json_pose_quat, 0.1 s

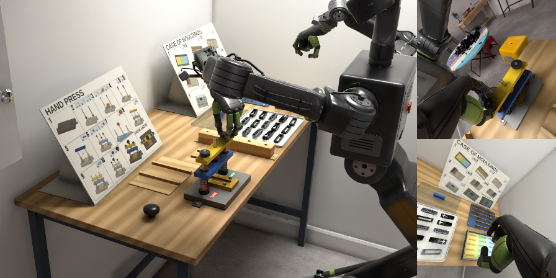R 345 -423 233, 0 1 -100, 94 -34 0, 15, tips 17 26 106, 17 68 108, 7 44 74, -10 40 66, -21 39 60. L 402 175 157, 0 -1 -100, 91 -41 0, 22, tips 15 -28 125, 24 -65 125, 6 -64 125, -10 -43 56, -22 -42 50. Base. Camera -175 1501 828, 39 -81 -43, -90 -44 2
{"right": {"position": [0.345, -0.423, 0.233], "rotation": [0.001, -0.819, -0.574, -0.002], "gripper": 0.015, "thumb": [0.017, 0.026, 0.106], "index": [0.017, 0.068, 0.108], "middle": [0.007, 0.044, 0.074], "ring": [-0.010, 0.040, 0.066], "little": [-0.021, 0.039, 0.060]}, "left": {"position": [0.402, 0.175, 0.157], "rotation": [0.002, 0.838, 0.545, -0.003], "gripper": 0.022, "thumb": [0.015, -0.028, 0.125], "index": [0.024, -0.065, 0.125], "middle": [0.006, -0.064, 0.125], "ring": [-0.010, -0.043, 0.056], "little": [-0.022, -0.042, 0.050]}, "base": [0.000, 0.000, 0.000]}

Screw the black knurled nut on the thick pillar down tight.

{"right": {"rotation": [0.001, -0.819, -0.574, -0.003], "thumb": [0.017, 0.026, 0.107]}, "left": {"position": [0.401, 0.177, 0.164], "rotation": [0.005, 0.780, 0.626, -0.002], "gripper": 0.023, "thumb": [0.015, -0.026, 0.125], "index": [0.024, -0.067, 0.125], "middle": [0.006, -0.066, 0.125]}}
